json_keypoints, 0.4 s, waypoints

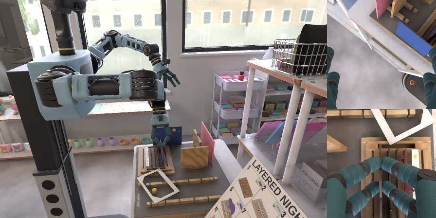R 412 -100 126, 1 -50 -86, -100 0 -1, 0, tips 19 -7 129, 19 6 128, -19 6 131, -19 -9 131. L 478 187 303, 36 -42 -83, -78 -62 -3, 112, tips 19 66 131, 19 -66 131, -19 -66 131, -19 66 131. Base. Camera 352 -891 637, 8 92 -39, 99 -10 -2
{"right": {"points": [410.9, -39.3, 229.4, 421.6, -99.8, 125.8, 401.6, -99.7, 125.7], "thumb": [19.0, -7.2, 129.1], "index": [18.6, 5.7, 128.3], "middle": [-18.6, 5.8, 130.9], "ring": [-18.6, -8.6, 130.8]}, "left": {"points": [435.2, 236.8, 402.8, 426.9, 145.7, 301.0, 529.9, 227.7, 304.3], "thumb": [18.6, 66.0, 131.1], "index": [18.6, -66.1, 131.0], "middle": [-18.6, -66.1, 131.0], "ring": [-18.6, 66.1, 131.1]}, "base": [0.0, 0.0, 0.000]}

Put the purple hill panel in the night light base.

{"right": {"points": [411.3, -33.4, 219.6, 421.8, -98.0, 118.6, 401.8, -97.9, 118.4], "thumb": [19.0, 2.5, 124.0], "index": [18.6, -9.2, 120.1], "middle": [-18.6, -14.7, 119.3], "ring": [-18.6, 11.7, 120.3]}, "left": {"points": [435.2, 236.9, 402.8, 426.9, 145.8, 300.9, 530.0, 227.8, 304.4], "thumb": [18.6, 66.1, 131.0], "index": [18.6, -66.2, 131.0], "middle": [-18.6, -66.2, 131.0], "ring": [-18.6, 66.2, 131.0]}}
